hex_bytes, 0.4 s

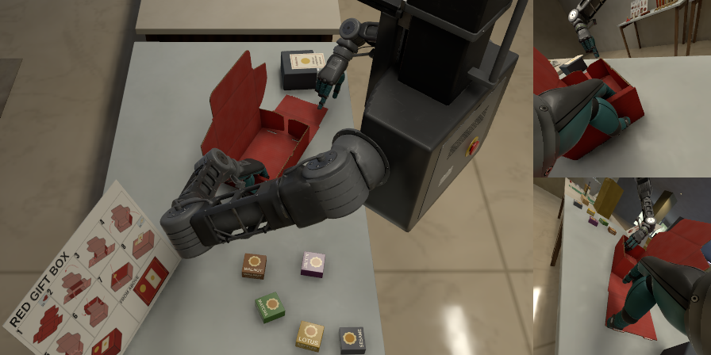R 203 1348 1440, -14 97 -19, -58 -24 -78, 52, tips 15 1 124, 15 94 127, 6 43 74, -10 40 66. L -12 1385 1102, 23 97 -7, -59 8 -80, 3, tips 20 -41 121, 23 -60 125, 4 -58 123, -12 -56 120. Base. Camera 1416, 1 77 64, 100 -1 0

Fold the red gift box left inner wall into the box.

6629AA9307F782976CAAD80D8A572F80176376D8008008008008008008D497F80F800800800FFC7E58007FB8008008008008008007FE814807800800800
